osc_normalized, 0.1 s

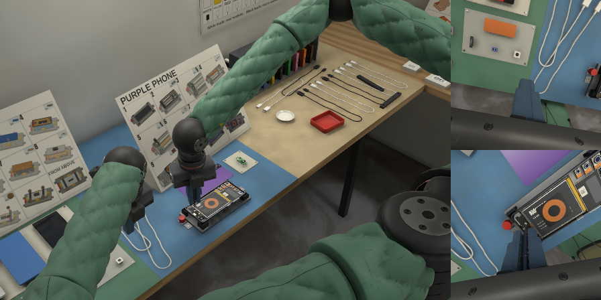R 664 240 78, 0 0 -100, -33 -94 0, 9. L 633 450 142, 15 1 -99, 7 -100 0, 0. Base. Camera -92 758 994, 59 -49 -64, -64 -77 0

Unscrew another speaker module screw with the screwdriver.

[0.000, 0.000, 0.000, -0.001, 0.000, -0.334, 0.99, 0.000, 0.000, 0.000, 0.000, 0.000, 0.000, 1.00, 0.000, 0.000, 0.000]
